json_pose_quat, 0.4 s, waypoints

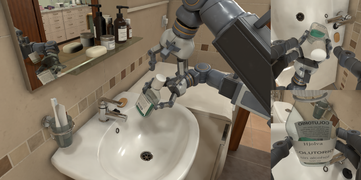R 616 -160 1045, 60 77 -22, 77 -49 41, 64, tips 0 -44 145, 12 38 147, -12 37 147. L 559 -88 1181, 36 -21 -91, 91 -14 39, 57, tips 0 38 145, 12 -36 147, -12 -36 147. Camera 401 440 1420, 37 -80 -48, -90 -43 0
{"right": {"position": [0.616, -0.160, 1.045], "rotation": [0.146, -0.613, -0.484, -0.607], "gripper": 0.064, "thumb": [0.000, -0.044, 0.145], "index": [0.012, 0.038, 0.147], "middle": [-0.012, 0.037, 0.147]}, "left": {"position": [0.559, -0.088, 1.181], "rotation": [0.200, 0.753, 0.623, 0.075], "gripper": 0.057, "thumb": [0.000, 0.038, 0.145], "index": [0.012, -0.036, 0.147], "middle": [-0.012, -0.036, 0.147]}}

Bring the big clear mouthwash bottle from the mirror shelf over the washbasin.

{"right": {"position": [0.614, -0.166, 1.031], "rotation": [0.145, -0.605, -0.499, -0.603], "gripper": 0.049, "thumb": [0.000, -0.019, 0.141], "index": [0.012, 0.019, 0.143], "middle": [-0.012, 0.018, 0.143]}, "left": {"position": [0.558, -0.126, 1.171], "rotation": [0.204, 0.770, 0.599, 0.080], "index": [0.012, -0.037, 0.146], "middle": [-0.012, -0.037, 0.146]}}
